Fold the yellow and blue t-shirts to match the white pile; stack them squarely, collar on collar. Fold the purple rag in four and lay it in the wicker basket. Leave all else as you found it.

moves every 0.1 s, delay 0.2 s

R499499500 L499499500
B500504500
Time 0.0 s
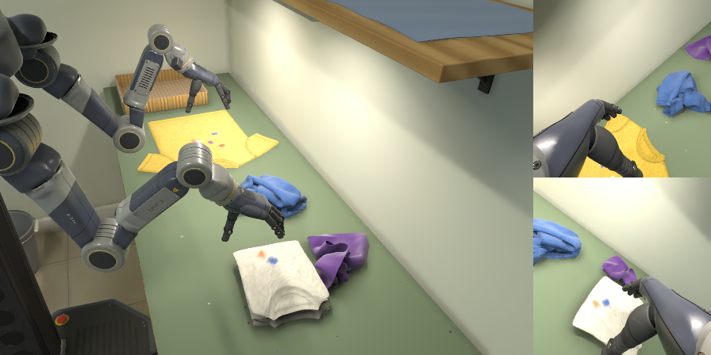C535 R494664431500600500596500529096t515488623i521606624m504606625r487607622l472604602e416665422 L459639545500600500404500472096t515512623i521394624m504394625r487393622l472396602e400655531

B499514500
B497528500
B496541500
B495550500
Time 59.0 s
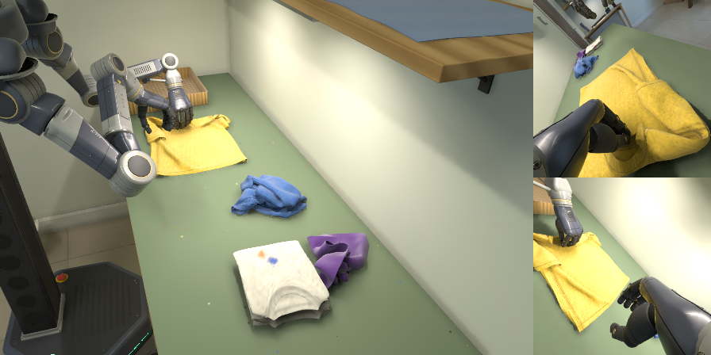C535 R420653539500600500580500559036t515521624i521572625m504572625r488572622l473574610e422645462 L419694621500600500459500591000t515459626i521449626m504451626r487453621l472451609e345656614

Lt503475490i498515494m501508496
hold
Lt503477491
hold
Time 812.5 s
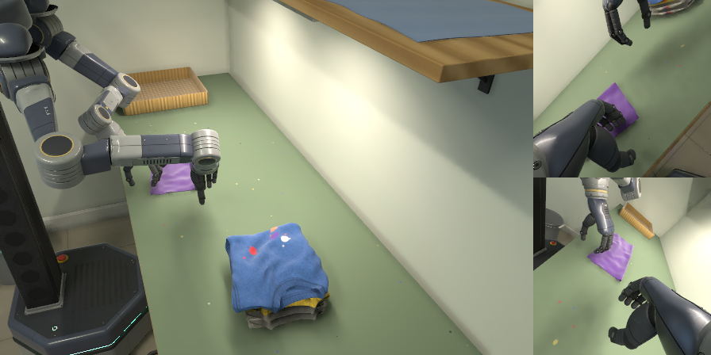C535 R457677487500600501477499597045t515517625i521577625m504577625r487576622l473578609e396620437 L408691522495600499401495487044t515482624i521424625m504424625r488424622l473421609e379648597

R487501497504498501500t500507499i500496500m500497500 L510483502500510498500t500495500i500502500m500501500r500502500e509490510
R484502499505498501500t499498500i500499500 L521486503500514499500t500498500i500503500m500502500e511487514
R482502499505499501500 L532488503500515499500t500495499i500504499e509486516
R480502499504498502500 L539489504500515498500t500501500i500501500m500501500e508485515
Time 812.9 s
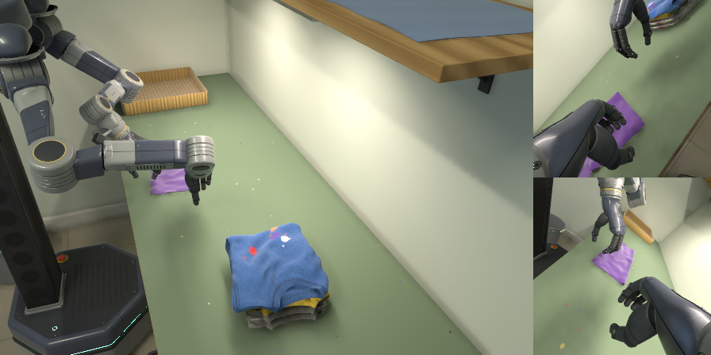C535 R452678486499600507475493597037t515522624i521574625m504575625r487575622l473577609e391623435 L413684523497600500400497502037t515478624i521426625m504426625r488427621l473425609e383644601

R480503499504498502500 L539492504499515498500t500501500e508486514
R481504500504499501500 L537496503499515499500
R482504500505499501500 L535500502500514499500
R482504501505498502500 L532504501500513499500
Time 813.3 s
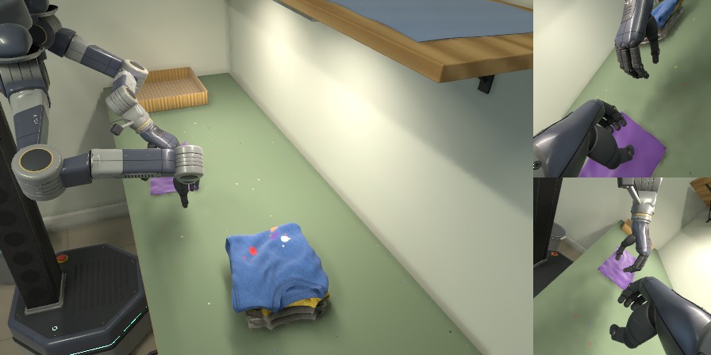C535 R444680486497599513474486595040t515519624i521574625m504574625r487575622l473577609e384626432 L431681524499600500403499525036t515478624i521427625m504427625r488427621l472425609e386638607

R483505501505498502500 L530510500499513499500
R484506501504498501500 L528513500499513500500
R487505501503498501500e492510502 L522512500499510500500
R491504502503499501500 L515509499499507499500
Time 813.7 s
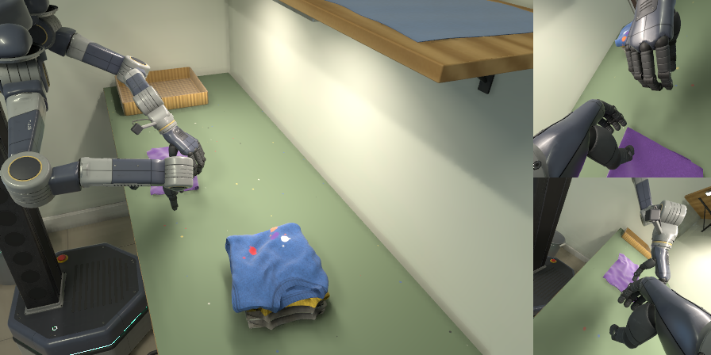C535 R437682486494598521471478593040t515519624i521574625m504574625r487575622l473577609e378630432 L445685524499600500410499544036t515478624i521427625m504427625r488427621l472425609e388635607

L507506499
hold
R498499500 L498500501500500500500
hold
